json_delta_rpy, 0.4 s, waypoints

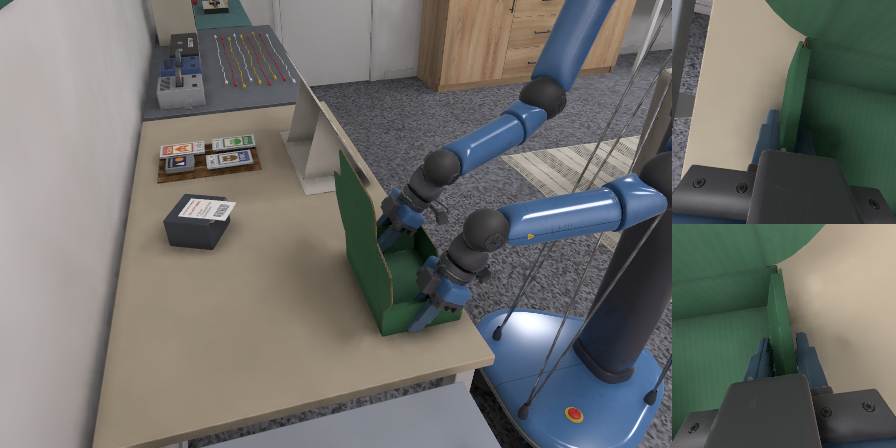R 620 -68 834, 59 -6 -80, 1 -100 8, 27. L 619 162 821, 50 -1 -87, 2 -100 2, 13. Base. Camera 903 724 1492, -19 -79 -58, -97 25 -1

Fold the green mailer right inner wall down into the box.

{"right": {"position": {"x": 2.9, "y": -3.9, "z": -4.1}, "rotation": {"roll": -0.9, "pitch": 0.0, "yaw": -0.3}, "grip": 0.08}, "left": {"position": {"x": -1.1, "y": 1.5, "z": -17.2}, "rotation": {"roll": -0.2, "pitch": -1.7, "yaw": 0.2}, "grip": 0.04}, "base": {"forward": -0.1, "left": -0.2, "turn_left": 0.0}}
